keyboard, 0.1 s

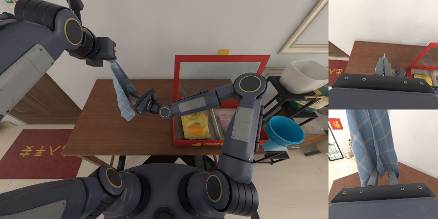R -175 478 422, -86 10 50, 50 0 86, 26. L -198 250 407, 0 71 71, 100 0 -1, 2. Base. Head 0 54. Camera 649, 0 81 58, 100 0 0

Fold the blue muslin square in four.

R> a1 x9 L> x2
